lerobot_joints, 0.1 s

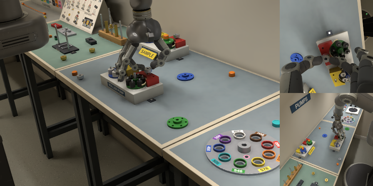R joints -39 56 -52 125 63 49 120, 480 -51 85, 0 0 -100, -93 37 0, 18, tips 0 -23 158, 30 97 176, 0 18 160, -30 95 176. Torso joints 925. Base. Camera -175 -1113 602, 45 78 -44, 84 -54 -10
{"j1.pos": -38.6, "j2.pos": 56.2, "j3.pos": -51.9, "j4.pos": 124.9, "j5.pos": 63.4, "j6.pos": 49.5, "j7.pos": 120.4, "grip.pos": 12, "thumb_x.pos": 0.0, "thumb_y.pos": -23.1, "thumb_z.pos": 158.0, "index_x.pos": 30.3, "index_y.pos": 96.6, "index_z.pos": 175.6, "middle_x.pos": 0.0, "middle_y.pos": 18.2, "middle_z.pos": 160.2, "ring_x.pos": -30.3, "ring_y.pos": 94.8, "ring_z.pos": 176.5, "t1.pos": 925.5, "forward.pos": 0.0, "left.pos": 0.0, "turn_left.pos": 0.0}

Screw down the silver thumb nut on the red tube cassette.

{"j1.pos": -38.7, "j2.pos": 56.6, "j3.pos": -52.0, "j4.pos": 124.4, "j5.pos": 62.6, "j6.pos": 50.1, "j7.pos": 121.8, "grip.pos": 14, "thumb_x.pos": 0.0, "thumb_y.pos": -25.1, "thumb_z.pos": 158.0, "index_x.pos": 30.3, "index_y.pos": 98.2, "index_z.pos": 175.6, "middle_x.pos": 0.0, "middle_y.pos": 20.2, "middle_z.pos": 160.2, "ring_x.pos": -30.3, "ring_y.pos": 94.7, "ring_z.pos": 176.5, "t1.pos": 925.4, "forward.pos": 0.0, "left.pos": 0.0, "turn_left.pos": 0.0}
